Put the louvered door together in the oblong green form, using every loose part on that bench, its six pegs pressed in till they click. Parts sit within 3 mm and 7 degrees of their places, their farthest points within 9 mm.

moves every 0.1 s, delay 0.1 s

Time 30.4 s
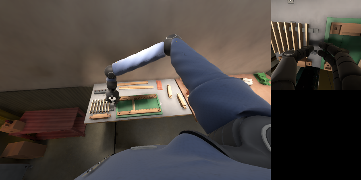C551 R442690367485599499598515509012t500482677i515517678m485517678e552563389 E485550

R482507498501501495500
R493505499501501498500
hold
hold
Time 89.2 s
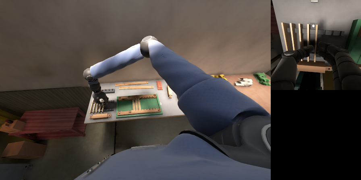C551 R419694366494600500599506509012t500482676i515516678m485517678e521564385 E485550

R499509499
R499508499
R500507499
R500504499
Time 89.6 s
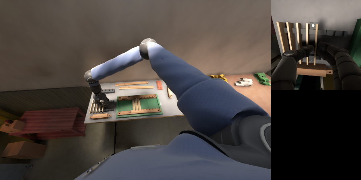C551 R419698366494600500599506509012t500482676i515516678m485517678e520567385 E485550

hold
hold
Rt500504500i500496500m500496500
Rt500505500m500495500
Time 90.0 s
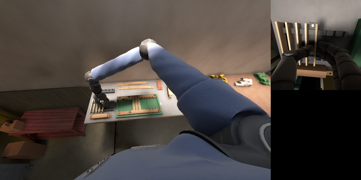C551 R419699366494600500599506509011t500482676i515516678m485517678e520568384 E485550

Ri500495500m500495500
Rt500505500i500495500m500495500
Rt500501500i500499500m500499500
Rt500509496i500494497m500494497
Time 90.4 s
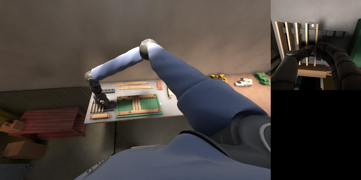C551 R419699366494600500599506509003t500486677i515512679m485512679e520568384 E485550

Rt500518491i500487494m500487494
Rt500524487i500482491m500482491
R499498498
R499489498i500482492m500482492
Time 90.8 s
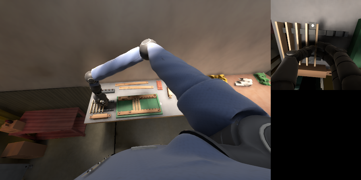C551 R419699366494600500599506509000t500489676i515511677m485511677e520568384 E485550

R501479499
R508472500500500501500
R517472500500500503500
R532480501499500505500
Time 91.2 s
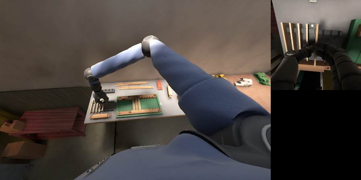C551 R422691366493600501599507509000t500489676i515511677m485511677e524564386 E485550

R547491501499500507500e567496510
R554498501498499508500
R555499502498499508500
R555500501498500508500
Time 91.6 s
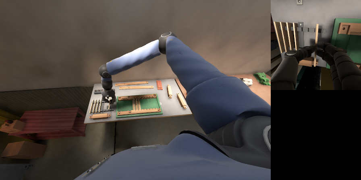C551 R440687366483598499598517509000t500489676i515511677m485511677e548561389 E485550

R554500501499500508500
R554500500499500508500e582506487
R553499501498499507500e579504483
R554499501498499507500e581503478
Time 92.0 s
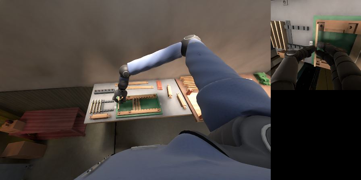C551 R462687367471596498595529509000t500489676i515511677m485511677e581564386 E485550

R555499501498500508500e582506471
R554499501499500508500e582505466
R555499501499500508500e578504461
R554500501498499508500e574501458
